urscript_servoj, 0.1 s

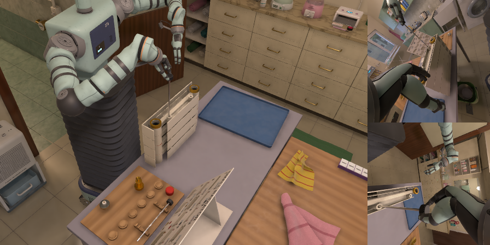R joints 64 64 -32 109 129 -88 -26, 450 -153 1295, 44 7 -89, -18 98 -1, 11, tips 13 23 105, 12 57 105, 5 38 53. L joints 49 76 -41 133 105 -69 26, 354 166 1168, 0 0 -100, -50 87 0, 66, tips 13 1 104, 18 -79 106, 3 -78 106. Torso joints 407. Base. Camera 821 -1034 1968, -23 68 -69, 93 36 4
servoj([1.1136, 1.1103, -0.5573, 1.9053, 2.2488, -1.5294, -0.4477]) # right
rq_move(219) # right
set_thumb([0.013, 0.023, 0.105]) # right
set_index([0.012, 0.057, 0.105]) # right
set_middle([0.005, 0.038, 0.053]) # right
servoj([0.8535, 1.3307, -0.7236, 2.3228, 1.8319, -1.2121, 0.4509]) # left
rq_move(45) # left
set_thumb([0.013, 0.001, 0.104]) # left
set_index([0.018, -0.079, 0.106]) # left
set_middle([0.003, -0.078, 0.106]) # left
set_torso([0.407])
set_base([0.000, 0.000, 0.0000])

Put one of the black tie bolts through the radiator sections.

servoj([1.0995, 1.1082, -0.5570, 1.9126, 2.2359, -1.5207, -0.4521]) # right
rq_move(255) # right
set_thumb([0.014, 0.037, 0.101]) # right
set_index([0.015, 0.043, 0.101]) # right
rq_move(44) # left
set_index([0.017, -0.079, 0.106]) # left
set_base([0.000, 0.000, 0.0002])
